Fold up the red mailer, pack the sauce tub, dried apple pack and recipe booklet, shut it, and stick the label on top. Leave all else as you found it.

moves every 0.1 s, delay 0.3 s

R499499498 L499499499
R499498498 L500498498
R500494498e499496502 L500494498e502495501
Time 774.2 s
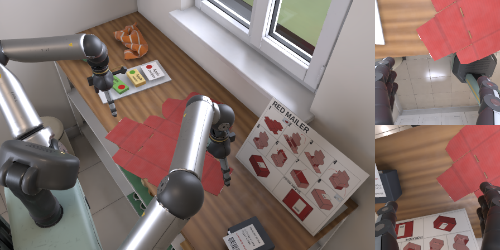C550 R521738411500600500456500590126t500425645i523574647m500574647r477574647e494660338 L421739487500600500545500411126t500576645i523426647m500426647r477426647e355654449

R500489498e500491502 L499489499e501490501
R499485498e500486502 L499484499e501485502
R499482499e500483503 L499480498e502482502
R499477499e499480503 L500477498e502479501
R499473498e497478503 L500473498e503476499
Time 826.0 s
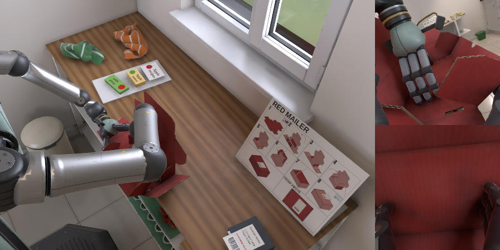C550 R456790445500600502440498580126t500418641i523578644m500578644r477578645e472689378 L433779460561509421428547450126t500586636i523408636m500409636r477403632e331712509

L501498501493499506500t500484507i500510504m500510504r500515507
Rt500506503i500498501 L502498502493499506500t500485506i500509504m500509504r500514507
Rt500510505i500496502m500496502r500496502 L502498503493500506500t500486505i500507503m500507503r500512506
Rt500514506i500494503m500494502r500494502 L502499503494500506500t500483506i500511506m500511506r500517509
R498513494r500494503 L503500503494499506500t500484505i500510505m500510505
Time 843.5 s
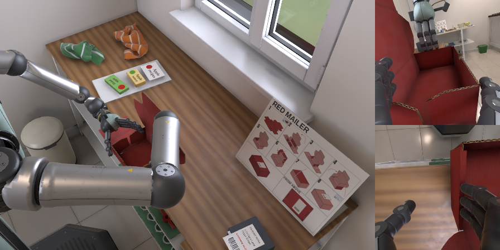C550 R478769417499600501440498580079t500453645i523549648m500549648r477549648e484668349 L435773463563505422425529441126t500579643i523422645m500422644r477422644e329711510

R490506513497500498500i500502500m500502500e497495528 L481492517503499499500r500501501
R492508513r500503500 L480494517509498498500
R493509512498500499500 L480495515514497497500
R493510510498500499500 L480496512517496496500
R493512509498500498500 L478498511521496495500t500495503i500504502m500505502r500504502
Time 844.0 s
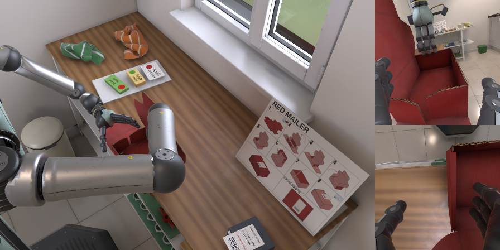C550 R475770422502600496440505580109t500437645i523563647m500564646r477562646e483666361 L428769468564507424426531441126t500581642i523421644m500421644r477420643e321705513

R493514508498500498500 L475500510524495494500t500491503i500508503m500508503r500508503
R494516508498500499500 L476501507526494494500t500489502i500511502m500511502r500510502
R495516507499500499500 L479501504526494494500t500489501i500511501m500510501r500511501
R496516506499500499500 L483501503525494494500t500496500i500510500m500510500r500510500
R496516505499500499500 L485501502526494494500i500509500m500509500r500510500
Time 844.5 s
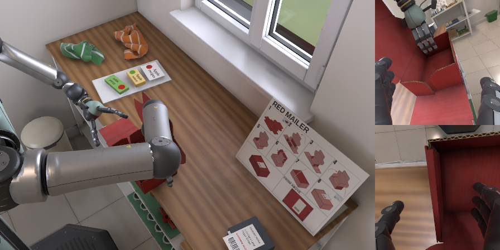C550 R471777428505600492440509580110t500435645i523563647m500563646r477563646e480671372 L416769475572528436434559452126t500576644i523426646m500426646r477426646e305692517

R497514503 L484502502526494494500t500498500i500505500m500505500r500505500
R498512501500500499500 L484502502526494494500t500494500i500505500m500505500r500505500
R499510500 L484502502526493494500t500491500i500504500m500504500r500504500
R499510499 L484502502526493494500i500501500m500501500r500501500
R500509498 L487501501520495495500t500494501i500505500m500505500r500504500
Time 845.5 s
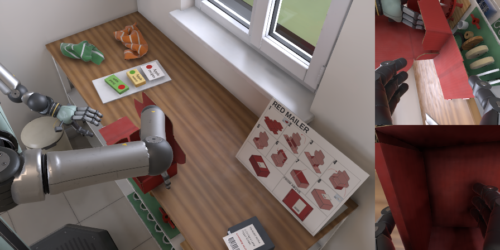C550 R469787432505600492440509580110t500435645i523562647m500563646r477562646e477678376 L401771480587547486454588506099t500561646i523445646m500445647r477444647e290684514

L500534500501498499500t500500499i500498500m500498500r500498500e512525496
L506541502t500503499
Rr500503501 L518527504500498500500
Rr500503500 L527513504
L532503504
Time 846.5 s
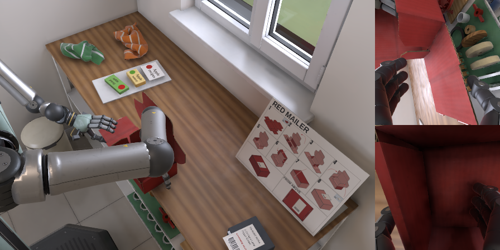C550 R469787432505600493440509580110t500435645i523563647m500562646r477562647e477678375 L415784482588546488454589507096t500558645i523444647m500444647r477444647e301697513

L514475495496518490500t500499500
Rr500505500 L515480494495519489500
L516483493494519488500
L516488493493518488500t500497501
Rr500505499 L516492494492517487500
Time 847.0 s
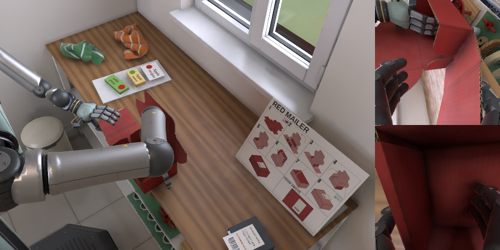C550 R469787432505600493440509580110t500435645i523563647m500562646r477562647e477678375 L421769481586535463468594513097t500559645i523444647m500444647r477444647e304692517

L516495496491516487500
L516498497490515488500
L515500497490514489500t500497500
L514501497490514490500
L511502498492511492500t500497500i500503500m500503500r500503500
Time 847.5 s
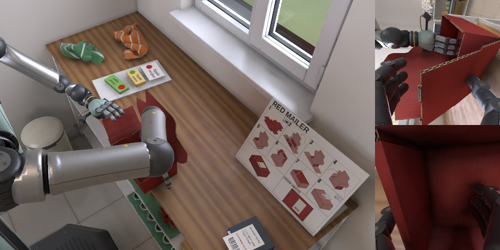C550 R470787432505600493440509580110t500435645i523563646m500563646r477562646e477678375 L429763478574508433494600505096t500558645i523444647m500444647r477444647e319702515

Rm500500501r500505500 L507504498495506495500t500495500
L503504498498502498500t500487501i500507501m500507501r500507501
L501504499t500475499i500513500m500513500r500512500
Ri500499500 L501504499t500476498i500513500m500513500r500512500
Rr500505499 L501505499t500474495i500515499m500514499r500514499
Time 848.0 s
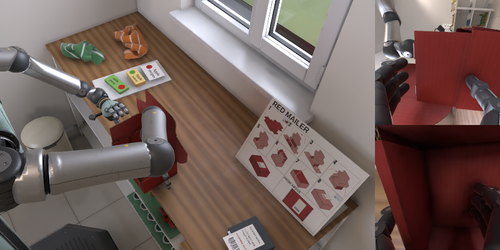C550 R470787432505600493440509580110t500435645i523564646m500563646r477562647e477678375 L434764477560488421507599491090t500554645i523446647m500447647r477447647e334710510

L501504498t500485497m500510499r500511499
L500503498t500510501i500501500m500501500r500502500
L500504499t500517502i500498500m500498500
L500505499t500519502
L500504499t500509501i500502500m500503500r500503500
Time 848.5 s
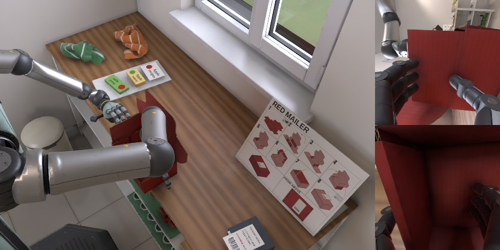C550 R470787432505600493440509580110t500435645i523563646m500563647r477563647e477678375 L434766477560488421508599491043t500525642i523465646m500464646r477464646e335711509

L501504499i500503500
L501504499t500497500i500503500
Rr500506499 L500504499t500495500i500505500m500505500r500505500
L500504499t500492500i500505500m500505500r500505500
L500504499t500490500i500505500m500505500r500505500
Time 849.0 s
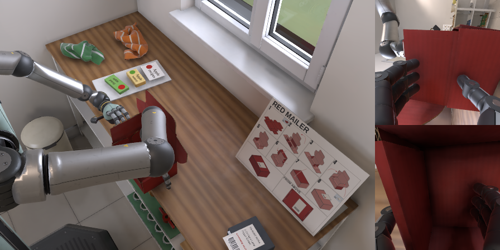C550 R470787432505600493440509580110t500435645i523563646m500563647r477563647e477678375 L434769477560488421508599491059t500541645i523464647m500465647r477465647e337713508

L501503498t500489500i500505500m500505500r500505500
L501502498t500495500i500505500m500505500r500505500
L501501498503500502500t500499500i500501500m500501500r500501500
L502498497507500505500t500494498i500503499m500504499r500504499
L503496496510500508500t500488497i500506499m500506499r500507499
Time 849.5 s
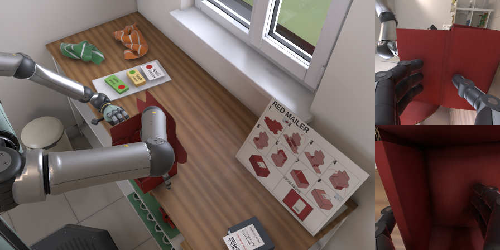C550 R470787432505600493440509580110t500435645i523563646m500563647r477563647e477678375 L434771477560488421508599491041t500531645i523471647m500471647r477471647e338714507

Rm500499500 L504497495513500510500t500485496i500508498m500508498r500509498
L503499496511500508500i500507499m500506499
L501500498505501504500t500507502i500497501m500496501r500496501
Li500494502
L500500499t500510503i500493502
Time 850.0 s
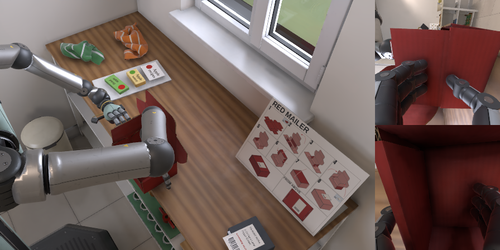C550 R470787432505600493440509580110t500435645i523563646m500563647r477563647e477678375 L436771475560509421495600507022t500518642i523478645m500479645r477480645e335703515

Li500495502m500496501r500495501
Li500496501m500499501
L501499498504499503500r500498500
L503499495510499508500m500501500r500500499e501479512
Ri500500501 L504499494514500511500r500501500
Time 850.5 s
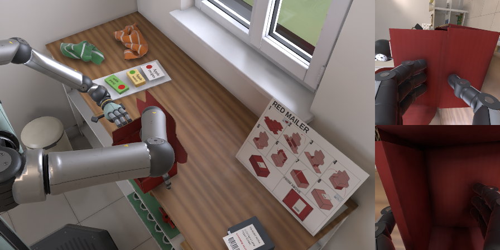C550 R470787432505600493440509580110t500435645i523563646m500563646r477563647e477678375 L436771475559512420493599510035t500527645i523474647m500474647r477474647e336702516

L503500494516500512500
L503501494516500511500m500501499
L503501494515500512500i500501500
L503502494515500512500m500502499
L503503494516500512500i500502500
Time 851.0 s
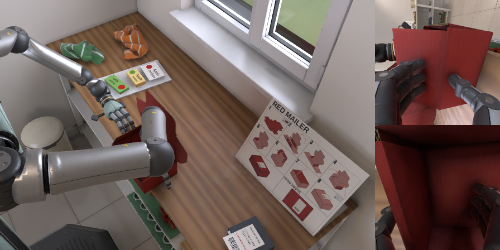C550 R470787432505600493440509580110t500435645i523563647m500563646r477563647e477678375 L437771473556538426477593530036t500527645i523471647m500473647r477474647e336690522

L503503494516501512500m500501500
L503503494516501512500i500503499
L503504494516500512500e528484500
L503505494515500512500m500500501e533487497
L503506494515500512500i500502500
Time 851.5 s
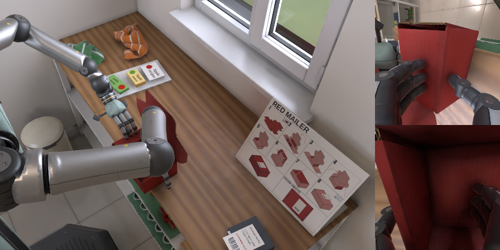C550 R470787432505600493440509580110t500435645i523563647m500563646r477563647e477678375 L438772471545567442460574554035t500527645i523472647m500474646r477474647e344681524

L503507494516500512500
Ri500499500 L503508495515500512500
L503509495515500512500
L502511496516500512500
Rm500500501r500505499 L502513496516500513500
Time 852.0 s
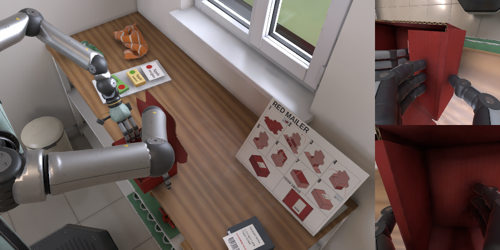C550 R470787432505600493440509580110t500435645i523563647m500563646r477563647e477678375 L440775469528589464446545571035t500527645i523475646m500474647r477474647e361675521

L502514496516500513500
L501515496516500512500e547499466
Rr500502500 L500512498512500509500t500494499i500503500m500504499r500503499
Rr500497501 L498505501507500505500
Rr500496501 L497501503t500493498r500503499
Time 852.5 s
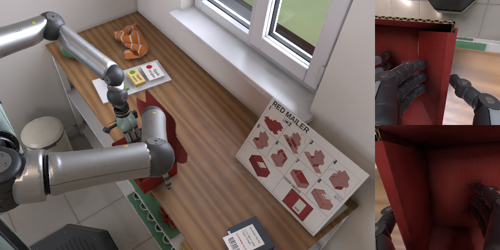C550 R470787432505600493440509580110t500435645i523563646m500563647r477566646e477678375 L441781468507599492440511579036t500528645i523475646m500474647r477474647e384673508

R498507499 L496500504500500501500t500494498i500504499m500504499r500504499
Rr500496501 L496499504t500494499i500505499m500505499r500505500
L497498503t500494499m500505499
L497498503t500494499i500505499m500506499r500505499
Rr500496500 L498497503t500494499i500506499m500506499r500506499
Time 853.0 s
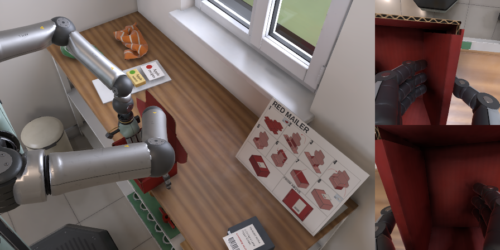C550 R470787432505600493440509580109t500435645i523562647m500562647r477565646e477678375 L440783469500600500440500580028t500522643i523476647m500476646r477476646e388673505

Rr500495500 L498497502t500494498i500507498m500507498r500507498
L498496502t500493498i500508498m500508498r500508498
L498496502t500492497m500508498
Rm500501501 L499496502t500492497i500508498m500508498r500508498
L499496501t500490496m500508498r500508498
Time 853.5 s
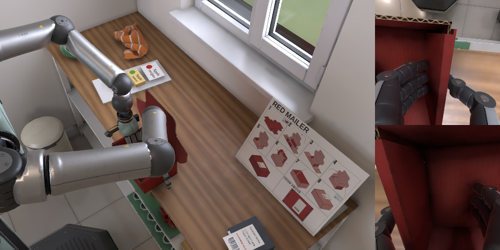C550 R470787432505600493440508580109t500435645i523562647m500562647r477562646e477678375 L439782470500600500440500580020t500517643i523480646m500480646r477479646e387672506

Rr500499501 L499495501t500489496i500508498m500509498r500508498
Rr500500501 L499495501t500488496i500508498r500508498
L499494500t500487495i500509498m500509498r500509498
Lt500485494m500510497r500510497
L500494500t500484493i500510497m500511497
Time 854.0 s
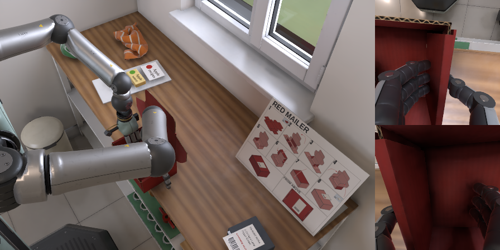C550 R469787432505600493440508580111t500435645i523563646m500564647r477562646e477678375 L439782471500600500440500580018t500517643i523481646m500481646r477481646e387672506

Ri500499501r500500501 L500494500t500483492i500511496m500511496r500511496
Rm500498501 L500494500
L500494500t500482491i500512496m500513495r500512496
Rm500497500
Ri500498500m500496500 Lt500480491i500512496r500512496
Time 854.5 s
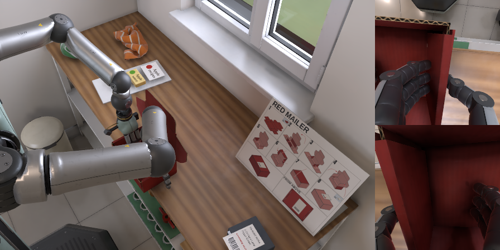C550 R469787432505600494440508580112t500435645i523563647m500565647r477562647e477678375 L438781471500600500440500580016t500516644i523482647m500482647r477482647e386671507

Lt500479490i500512496m500513496r500512496
hold
Lt500478489i500512496m500513496r500512496
Ri500498501 Lt500478488i500512495m500513495r500512495
Rr500501500 Lt500477488i500512496r500512496
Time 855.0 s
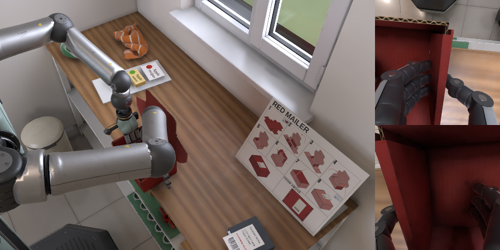C550 R469787432505600494440508580110t500435645i523563646m500562646r477562647e477678375 L438780471500600500440500580012t500514643i523485646m500485646r477485646e386671507

L501496498t500477487m500511495
Rr500502500 Lt500477487i500509497m500510496r500509497
L501495497i500510496m500511496r500510496
Lt500476486r500511496
Ri500499501m500499501 L502495498i500511496m500512495
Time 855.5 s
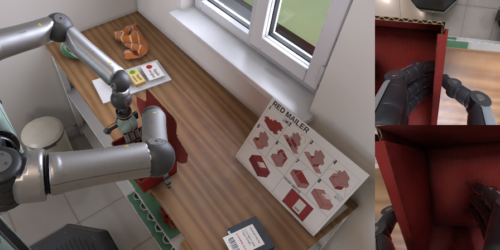C550 R469787433504600494440508580109t500435645i523562646m500562646r477561647e477677375 L438780471500600500440500580004t500511643i523490645m500490645r477490645e386671507

hold
Rr500503501
hold
Rr500503500
Rt500499500i500500501m500500501r500504500
R499502497t500496500i500503501m500504501r500508500e494499516
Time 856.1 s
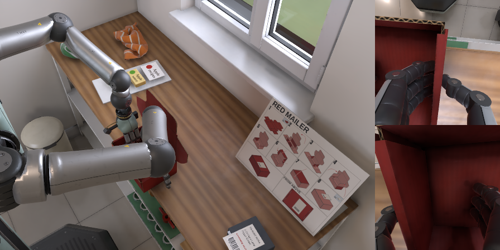C550 R469787432504600494440507580110t500435645i523563647m500563647r477562647e478677374 L438780471500600500440500580004t500511643i523490645m500490645r477490645e386671507

R499493497i500504500m500504500r500509499e496493515 L501497498
R498485498t500498500m500503500r500508499 L501499498
R498477499r500501500
R498469499r500497500e503476504 L498501499
R499461499e504466503 L498501499
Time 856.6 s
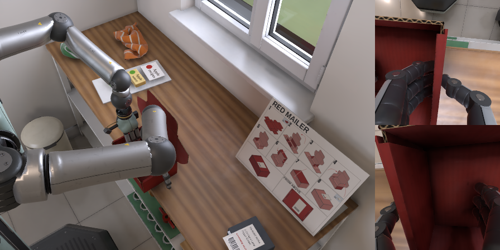C550 R470785432505599491440510580117t500432645i523566647m500566647r477569647e478675376 L439779471500600500440500580003t500511643i523490645m500490645r477490645e386671507

R499455500e503460502 L498501499
R499452498e502457500 L499502500
R499461483502509501500e506461482 L503501510
R498474463505520501500 L507500523
R497482451506525502500 L509500529501501500500
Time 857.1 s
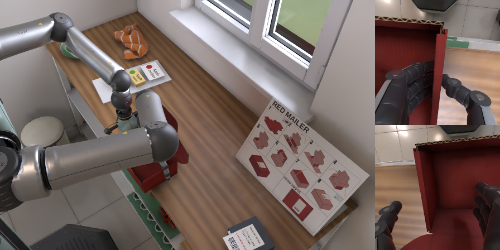C550 R469765432507599490440512579118t500432645i523567647m500567647r477567647e480656376 L439780471500600500440500580003t500511643i523490645m500490645r477490645e386671507

R497482449507527502500 L510499530
R497482450507527502500 L509499530
R496482452506526502500e498496432 L508500531500500500500
R496482452506526501500e491496433 L508500531500501500500
R496483453506526501500e485499431 L509500530t500479488i500508497m500510496r500510496
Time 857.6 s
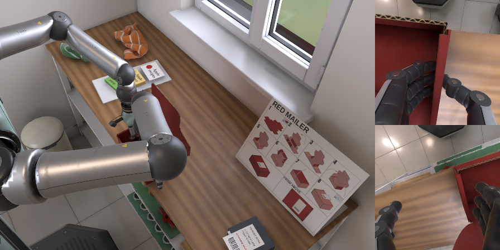C550 R468751410502600499476502597118t500432645i523567647m500567647r477567647e485649343 L443780484500600501441500581003t500511643i523491645m500490645r477489646e385670509

R496489469504517501500 L506499519t500491496i500503499m500504499r500504499
R498495488502507501500 L502498508t500501500i500499500m500499500r500501500
Lr500499500
L498500501
L498499500t500500499i500499500m500499500r500499500
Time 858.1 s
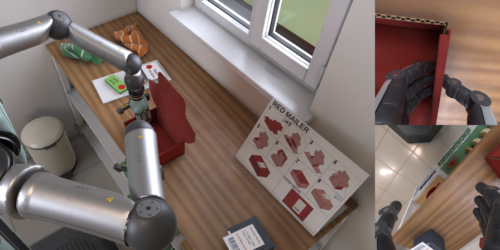C550 R467744389502600509517491598118t500432645i523567647m500567647r477567647e479649315 L448780498500600500442500581005t500511643i523489646m500489646r477489646e385669508

Lt500502500i500498500m500498500r500498500
L498493499t500507500i500492500m500493500r500493500
L499488499t500513501i500489500m500489500r500489500
L499480500t500514501i500487500m500487500r500487500
L499473501t500514502i500487501m500487501r500487501
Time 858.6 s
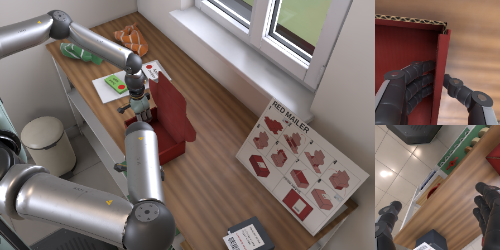C550 R467744389501600509517491598118t500432645i523567647m500567647r477567647e479649315 L447780498500600501442499581010t500515643i523487646m500487646r477486646e385669509

L496472504t500513501i500487501m500488501r500488501e496480505
L493477507t500513500i500488500m500488500r500488500e493484506
L491486510t500513500i500488500m500488500r500488500e493493506
L490495512i500491500m500491500e492497505
L490500513
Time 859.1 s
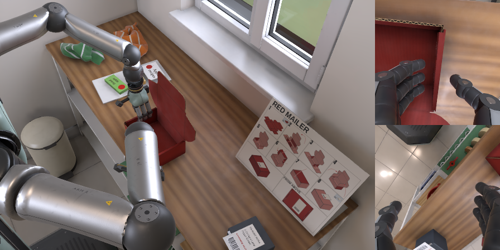C550 R467744389501600509517491598118t500432645i523567647m500567647r477567647e479649315 L447768499500600501442500581046t500533645i523468647m500469647r477468647e382661512

L490501513
L493500508
hold
hold
hold
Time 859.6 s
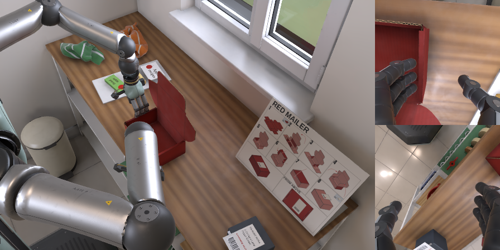C550 R467744389501600509517491598118t500432645i523567647m500567647r477567647e479649315 L442766506500600500441500581067t500543645i523458647m500458647r477458647e377660515

hold
hold
L498499500
L497499501
hold
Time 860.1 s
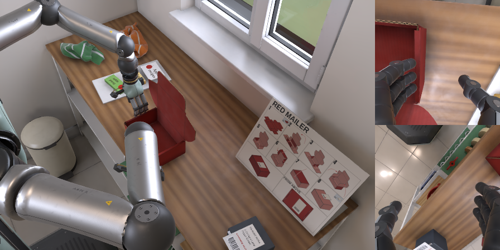C550 R467744389501600509517491598118t500432645i523567647m500567647r477567647e479649315 L442766506500600501441500581068t500544645i523458647m500458647r477458647e377660515

hold
hold
L500502500
L503508503499502500500
L504512504499503500500
L502514502
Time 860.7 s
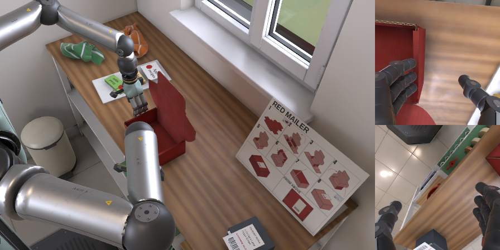C550 R467744389501600509517491598118t500432645i523567647m500567647r477567647e479649315 L442766506500600501441500581068t500544645i523458647m500458647r477458647e377660515

L499514501
hold
Lr500498501
Lm500498501
Li500499501r500498501
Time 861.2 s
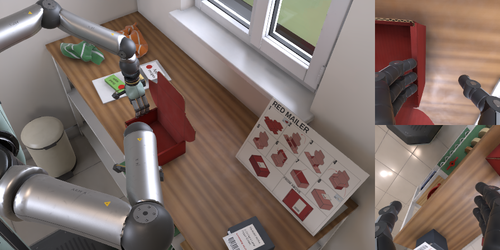C550 R467744389501600509517491598118t500432645i523567647m500567647r477567647e479649315 L443770507502600498444503583067t500544645i523458646m500459646r477459646e378662514

hold
Lr500498501
hold
Lr500497501
hold
Lm500498502r500497502
L497504501t500503500i500496502m500495502r500494502
L495487500503497502500t500504500i500494502m500493502r500492502
L487472496502492502500t500504500i500494501m500493501r500492501
